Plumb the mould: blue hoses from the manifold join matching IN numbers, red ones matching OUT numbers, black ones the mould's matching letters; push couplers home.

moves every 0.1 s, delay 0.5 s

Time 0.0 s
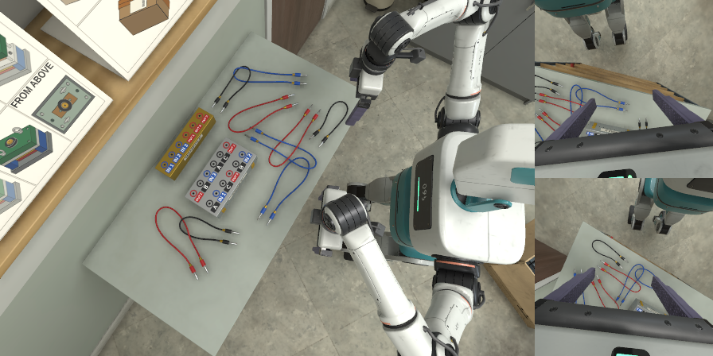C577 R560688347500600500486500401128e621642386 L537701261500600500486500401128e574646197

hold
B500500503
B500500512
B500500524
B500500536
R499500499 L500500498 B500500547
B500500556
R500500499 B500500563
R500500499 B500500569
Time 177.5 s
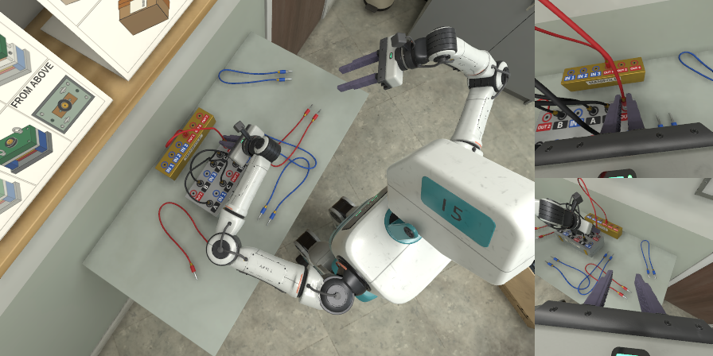C577 R554695369430571509513500599050e662691369 L460745337440572536551500586012e471702244

L500517499
L500525498497500497500
L500529497495500496500e501505502
L500536496494500495500e501508501
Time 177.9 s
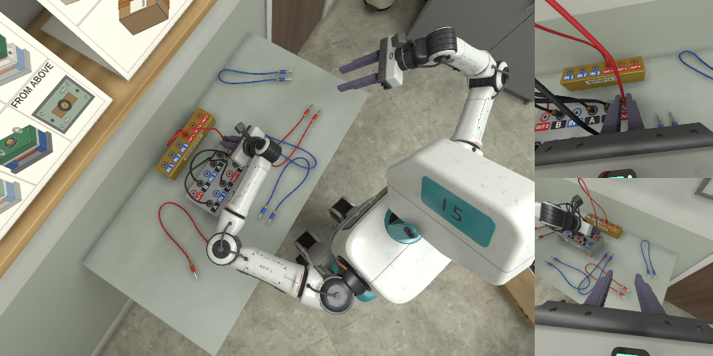C577 R554695369430571509513500599050e662691369 L460746337440571536551500586012e471703244

L500537495494500495500
L500534495
hold
hold
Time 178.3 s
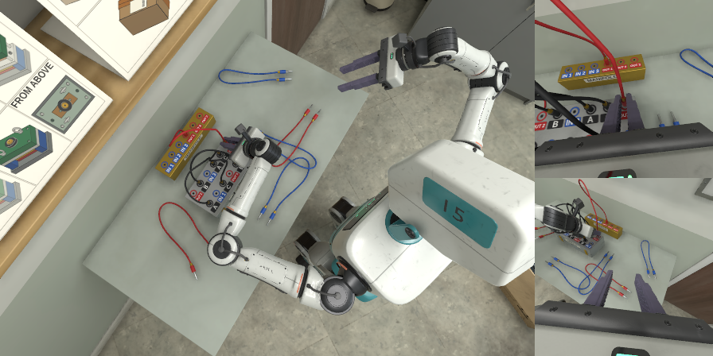C577 R555695368430571509513500599050e662691369 L460748337440571536551500586012e472704244

hold
L500516497497500497500
L500502499500500499500
L500499500500500499500
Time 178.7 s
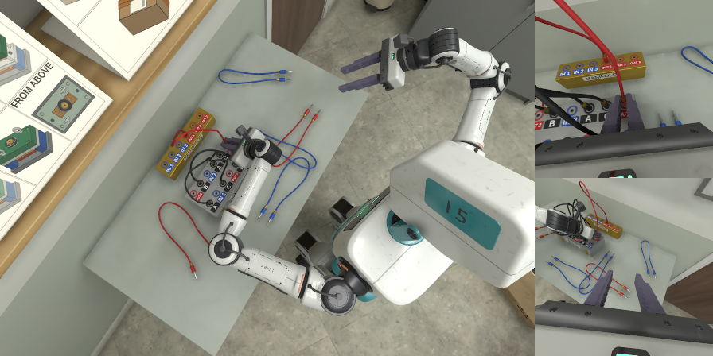C577 R555695368430571509513500599050e662691369 L460751337440571536551500586012e472705244

hold
hold
hold
hold
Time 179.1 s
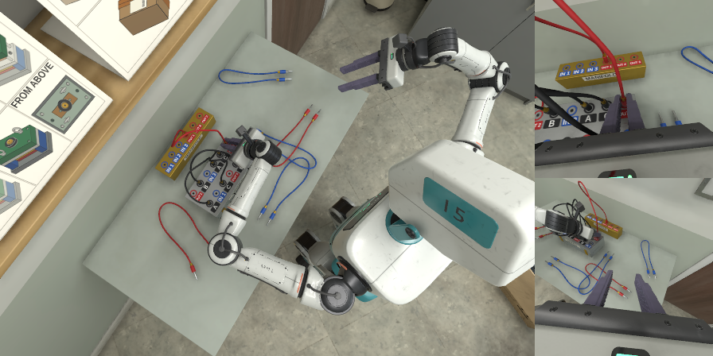C577 R554695369430571509513500599050e662691369 L460751337439571536551500586013e472705244

hold
L500498500
L500497500
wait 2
L500497500500500500512
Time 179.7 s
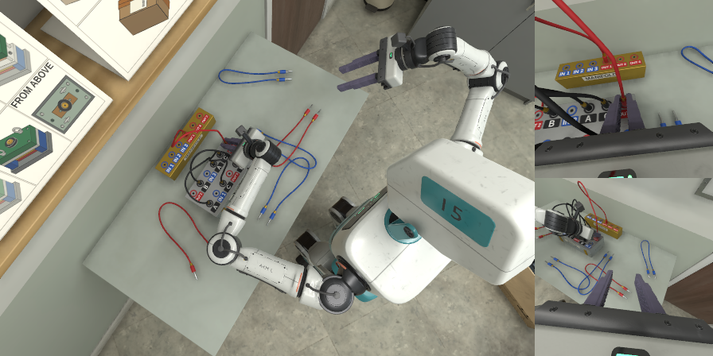C577 R554695369430571509513500599050e662691369 L460751337440571536551500586013e471705244

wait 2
L501501499500500500500
R499503499 L502501498
R496507496500501499500 L505497497
R492514491499502498500 L509490495
R487524486499503496500 L514483492
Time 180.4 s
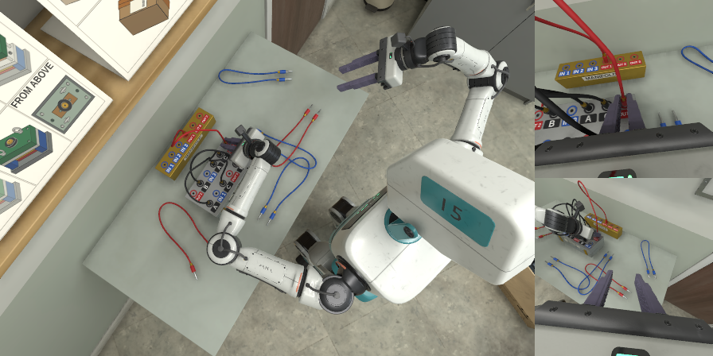C577 R554695369430571509513500599050e662691369 L460750337440571536551500586023e471704244

R483533481499504495500 L518476488
R479538477499505494500 L521471486
R478541476498505494500 L520466487500500500525
R478542475498505493500 L516462491
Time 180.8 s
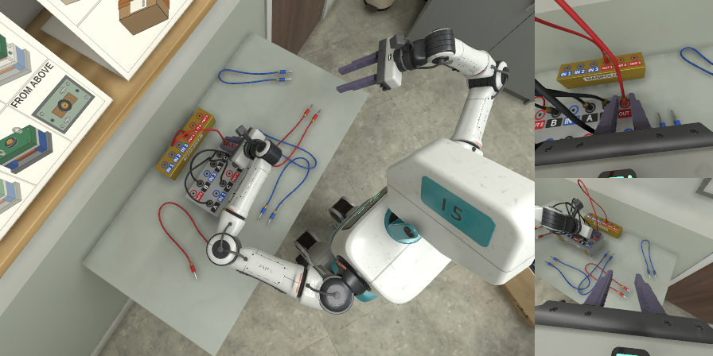C577 R553696368431571510514500599050e662691369 L461749337440571536551500586025e471704243

R478542475498505493500e461500506 L511461493499501500500e502477502
R478541475499505494500 L506462493499504500500
R479538477499504494500 L503466491500508500500
R481534479498504495500 L502473489500512500500
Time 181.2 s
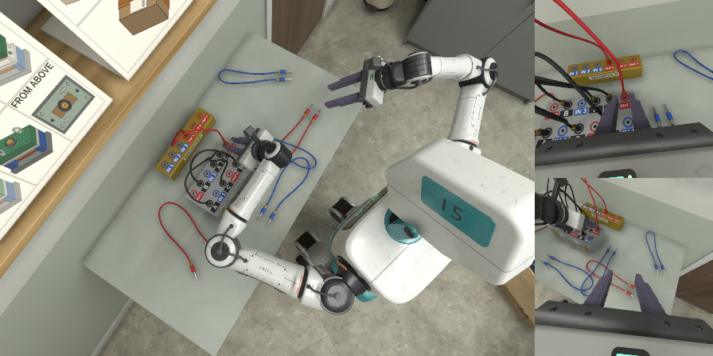C577 R546710360437576513520500598050e653692372 L468739332440571537552500586025e471700243

R486527483498503496500 L502479486500514500500
R491518489499502497500 L503483485500516500500
R495509494 L504486484500518500500
R498503498 L504487484500518500500
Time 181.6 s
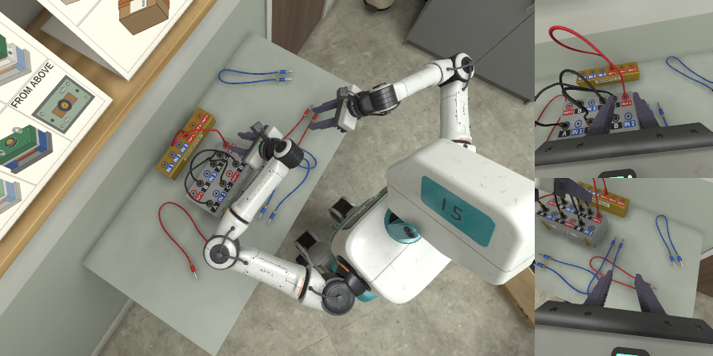C577 R537728349446583515527500596050e636692375 L474722328441571538554500584050e472691243

L504486483500518500500
L504486483500518500500
L504486483499518500500
L504486483499518500500
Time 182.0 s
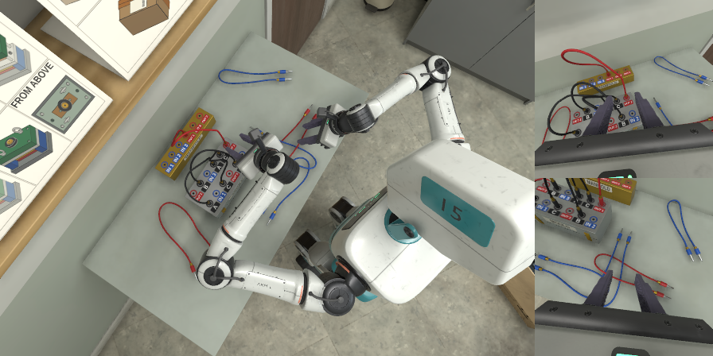C577 R530740342452586516532500595050e622695374 L475713323448571548568500573050e469688230

L504486483500517499500
L504487482500517499500
L504487483500517500500
L504488485500515500500
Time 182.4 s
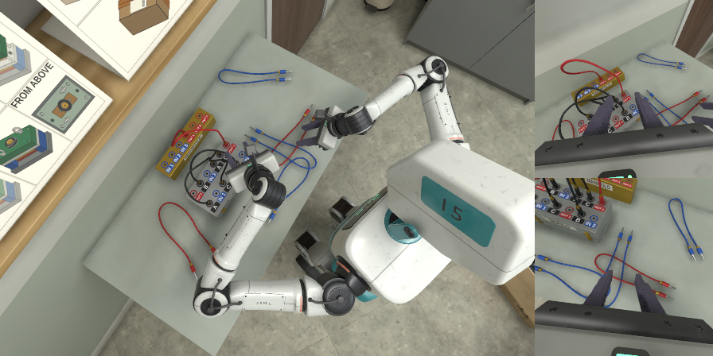C577 R530741341452587516532500595050e621696374 L477706315465570562587500549050e467690214

L503491488500512500500
L502494492500508500500
L501497496500504500500
hold
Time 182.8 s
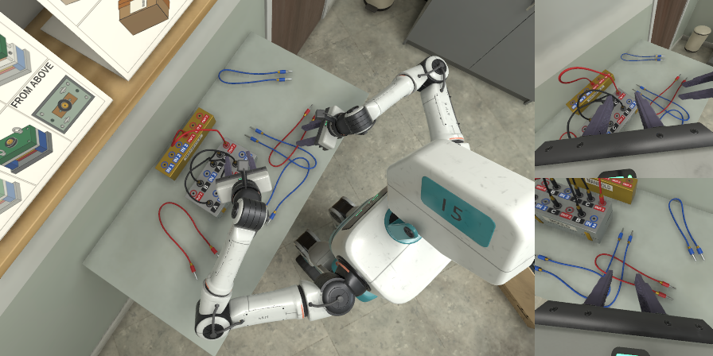C577 R530741341452587516532500595050e621696374 L479699307483571569597500524050e468692202

hold
hold
hold
L500501500
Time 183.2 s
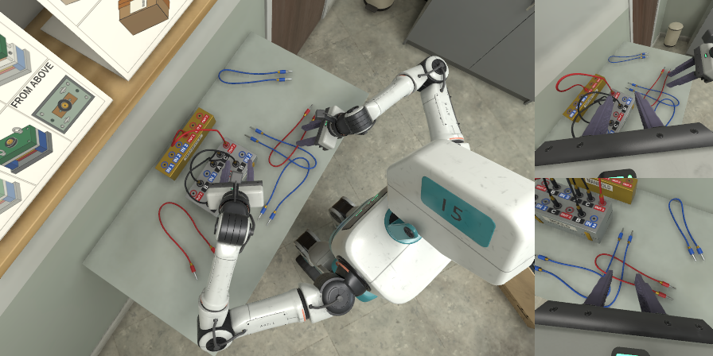C577 R530741341452587516532500595050e621696374 L480695302496570571600500505050e469693196

hold
L500501500
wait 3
R496507502500500500472
R491517504
R484530506
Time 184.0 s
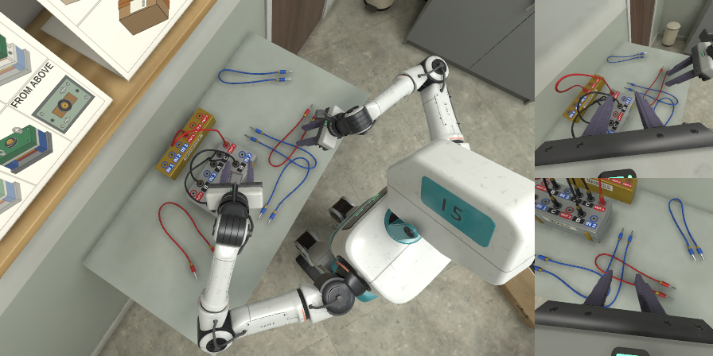C577 R530741341452587516532500595050e621696374 L480695302497570571600500504050e469693196

R479541507
R480545507
R484542506e492519497
R490534504 L500500500
R496526502
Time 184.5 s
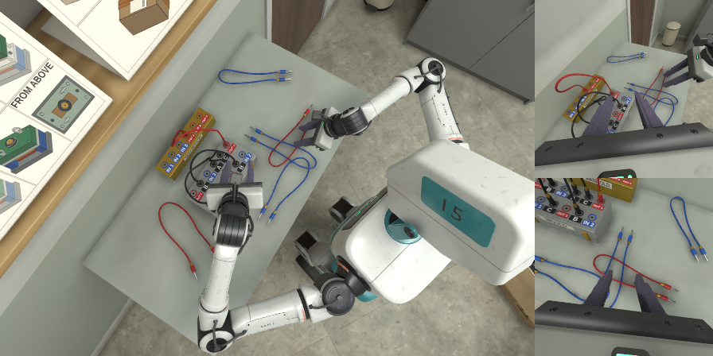C577 R527746342453587516532500595050e620698374 L480695302497570571600500505050e469693196

R499517500
R499508500
R500503500
R500503500500500500478
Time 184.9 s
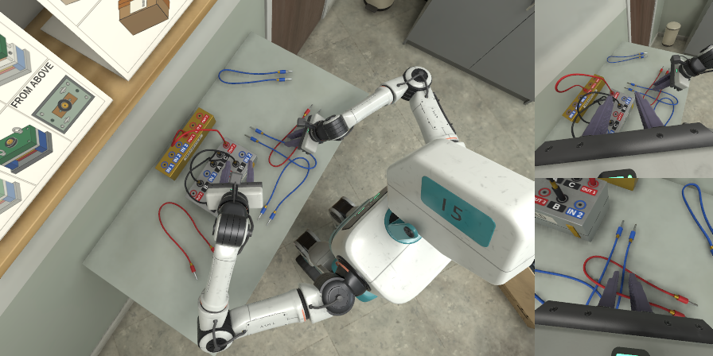C577 R519765345453587516532500595022e615707373 L480695302497570571600500505050e469693196

hold
hold
hold
hold
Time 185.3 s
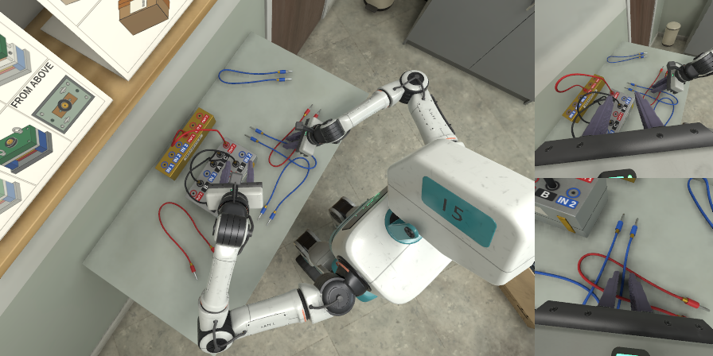C577 R518770345452586516532500595022e615711372 L480695301497570571600500504050e470693195

hold
hold
hold
R500501501
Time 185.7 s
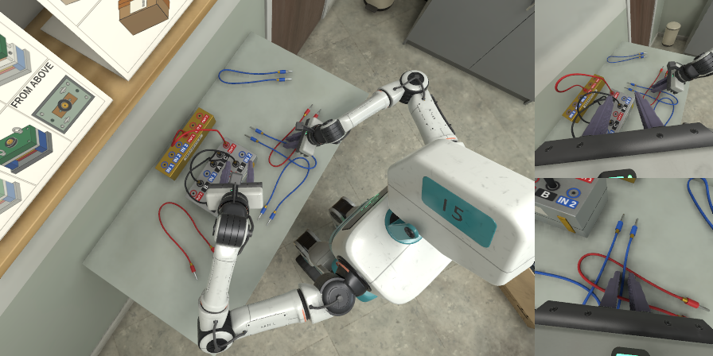C577 R518770345452586516532500595008e615711372 L480695301497570571600500504050e470693195

R500498501500500500500
R499493501500500501500
R499487500501500502500
R500481500501499503500
R500477500501499504500
R500472501501499505500
R500468501502499505500
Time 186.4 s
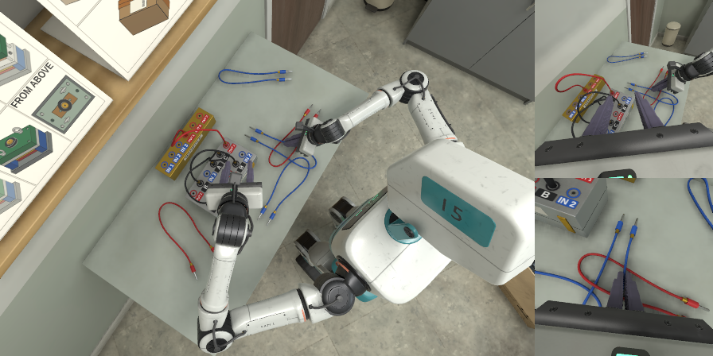C577 R518770345452586516532500595005e615711372 L480695302497570571600500505050e470693195

R500464500502499506500e509484503
R500459500502498507500e509480502
R499453501502498508500
R500450501502498508500
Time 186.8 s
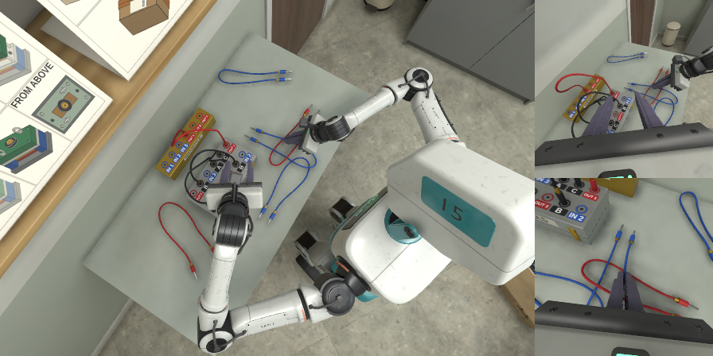C577 R518761345447583517531500595005e617708373 L480695302497570571600500504050e470693195

R500448501502498509500
R500447501503498509500
R500446501503498509500
R500446501502498510500e512483499
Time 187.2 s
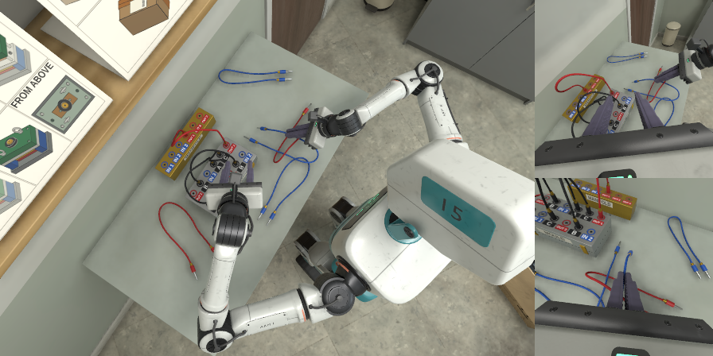C577 R518744345439577518529500596005e621701374 L480695302497570571600500504050e470693195

R500446501502498510500e512483499
R501445501502498510500e509485498
R501445501502497510500e508486497
R500446501502497510500
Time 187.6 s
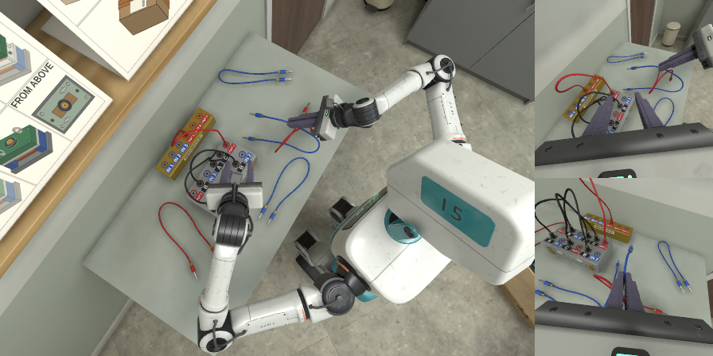C577 R518721346429568518526501597005e626694375 L480695302497570571600500504050e469693196

R500446501502498510500
R501446501503498510500
R501447500503498510500
R501448500502498509500
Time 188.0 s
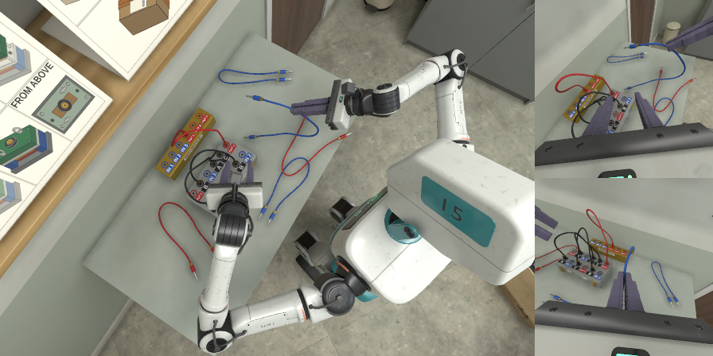C577 R518697346419556518522501597005e630687374 L480695302497570571600500504050e470693195

R501451500502498509500
R501456500502498508500e501487496
R501461501501499507500
R501465500501499507500
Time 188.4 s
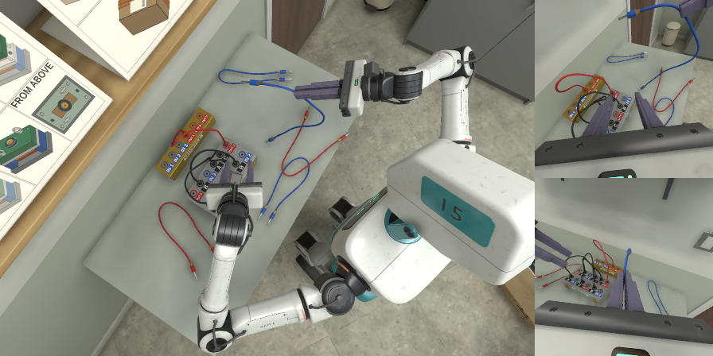C577 R519673347411543516518501598005e633682373 L480695302497570571600500505050e469693196

R501471500501499506500
R501476501501499505500
R500480501501499504500
R500484500501500503500
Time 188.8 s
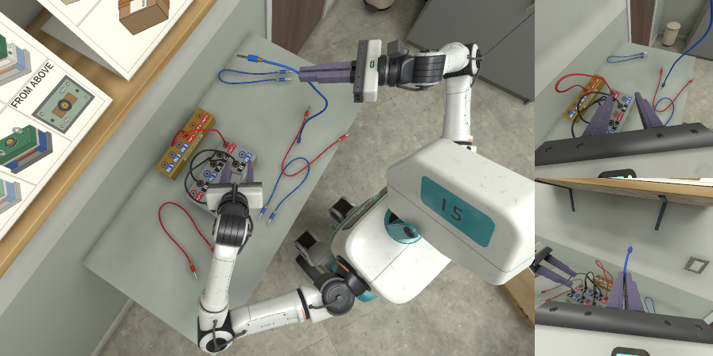C577 R519652347406531515516500599005e632676372 L480695302497570571600500504050e469693196

R500490500501500502500
R500494500
R500497500500500501500
hold
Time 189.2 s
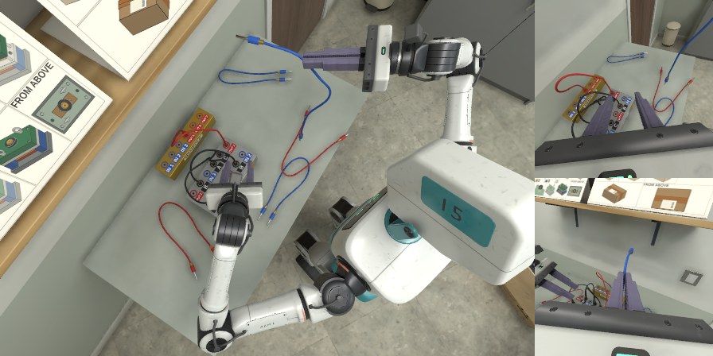C577 R520640347404524513514501599005e632673371 L480695302497570571600500504050e470693196

hold
hold
hold
hold
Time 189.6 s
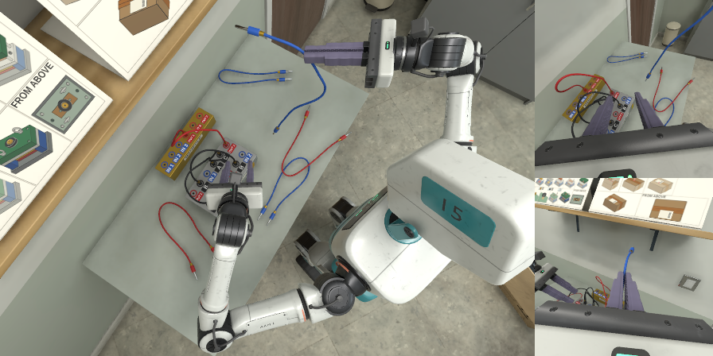C577 R520636347403521513514500599005e631672370 L480695302497570571600500505050e469693196

hold
hold
hold
hold
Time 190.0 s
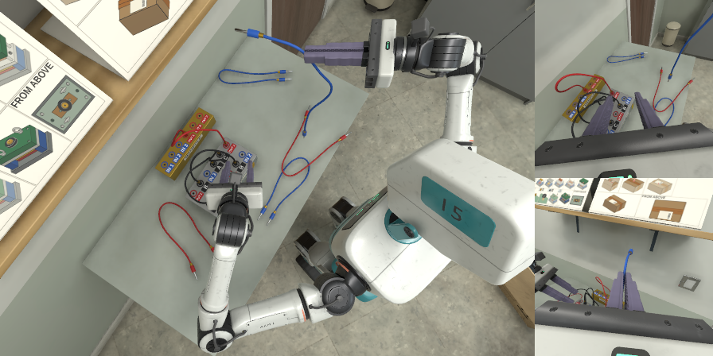C577 R520636347403521513514500599005e631672370 L480695302497570571600500505050e469693196

hold
hold
hold
hold
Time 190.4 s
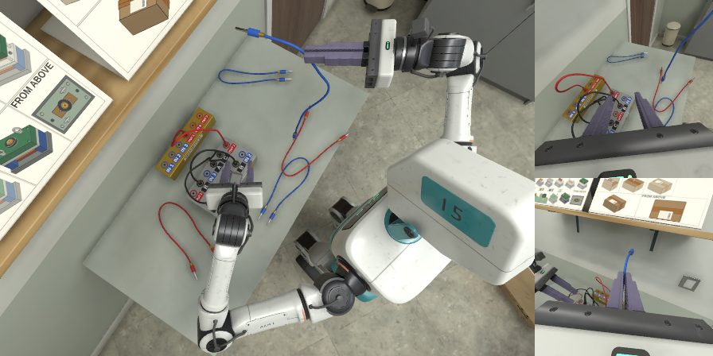C577 R520636347403521513514500599005e631672370 L480695302497570571600500505050e469693196

hold
hold
hold
hold
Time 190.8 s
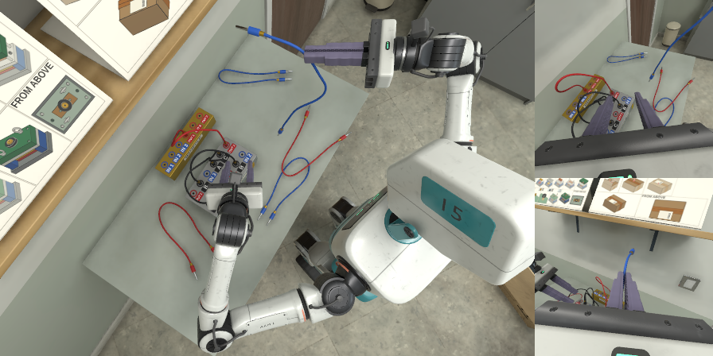C577 R520636347403521513514500599005e631672370 L480695302497570571600500505050e469693196

hold
hold
hold
hold
